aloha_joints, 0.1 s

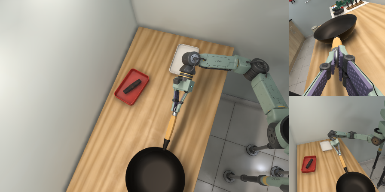R joints 47 73 -67 101 -43 78 -35, 644 201 142, -38 86 -34, 90 24 -37, 5. Torso joints 618. Base. Camera 458 408 1117, 33 -14 -93, -71 -68 -15
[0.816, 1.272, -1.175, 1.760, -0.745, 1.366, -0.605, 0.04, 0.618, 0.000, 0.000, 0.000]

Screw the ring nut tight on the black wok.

[0.853, 1.371, -1.273, 1.759, -0.638, 1.299, -0.173, 0.00, 0.619, 0.000, 0.000, 0.000]
